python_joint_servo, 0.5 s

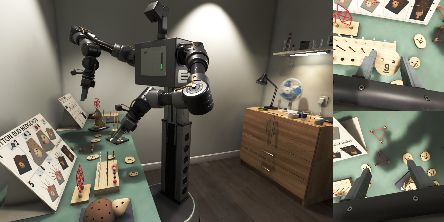R joints 116 34 -124 134 -71 -9 36, 443 -281 322, 21 -14 -97, -52 -86 1, 72. L joints 55 35 -89 122 -37 -57 -79, 461 83 169, 52 -39 -76, -59 -80 0, 47. Torso joints 875. Base. Camera 882 786 480, -73 -65 -22, -67 74 2
right.servo_j([2.017, 0.592, -2.161, 2.342, -1.240, -0.159, 0.634])
right.gripper.move(0.072)
left.servo_j([0.956, 0.618, -1.559, 2.126, -0.648, -0.990, -1.381])
left.gripper.move(0.047)
torso.move(0.875)
base.move(0.000, 0.000, 0.000)

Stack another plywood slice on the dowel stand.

right.servo_j([2.018, 0.594, -2.161, 2.349, -1.241, -0.163, 0.638])
left.servo_j([0.956, 0.613, -1.559, 2.126, -0.652, -0.996, -1.376])
left.gripper.move(0.037)
base.move(-0.025, 0.003, -0.260)
